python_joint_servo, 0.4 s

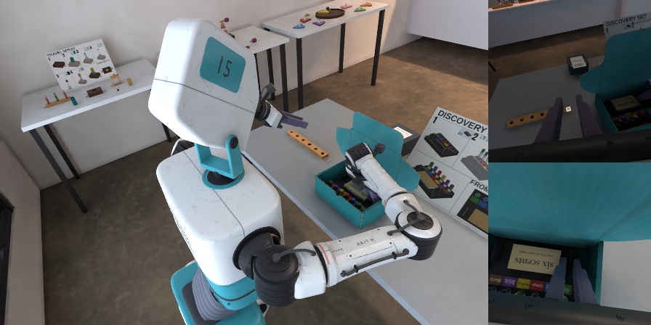R joints 86 18 -90 88 -115 81 73, 570 -42 45, 38 0 -93, -2 -100 -1, 14. L joints 47 63 -22 139 -126 87 47, 498 258 247, 82 -12 -56, -14 -99 0, 28. Torso joints 342. Base. Camera -114 -547 875, 32 72 -61, 86 -50 -14
right.servo_j([1.500, 0.313, -1.577, 1.531, -2.004, 1.410, 1.273])
right.gripper.move(0.014)
left.servo_j([0.824, 1.094, -0.382, 2.424, -2.206, 1.515, 0.815])
left.gripper.move(0.028)
torso.move(0.342)
base.move(0.000, 0.000, 0.000)

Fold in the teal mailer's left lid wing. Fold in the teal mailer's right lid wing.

right.servo_j([1.538, 0.318, -1.549, 1.541, -1.967, 1.449, 1.262])
left.servo_j([0.965, 1.023, -0.441, 2.135, -2.000, 1.466, 0.400])
